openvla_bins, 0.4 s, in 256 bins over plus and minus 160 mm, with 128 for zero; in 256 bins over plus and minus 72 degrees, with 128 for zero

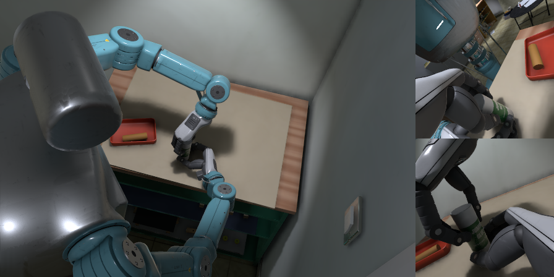R -74 48 1373, -84 -18 51, 47 -71 53, 27, tips 17 25 124, 22 66 125, 5 68 125. L -70 22 1329, -10 56 82, 66 -58 48, 26, tips 18 -23 124, 25 -64 125, 5 -64 125. Base. Camera 1201, 10 -55 -83

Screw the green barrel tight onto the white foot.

128 127 128 129 123 121 32 128 128 128 128 128 128 128 128 128 128 128 128 125 142 149 29 127 127 128 128 128 128 128 128 128 128 128 128
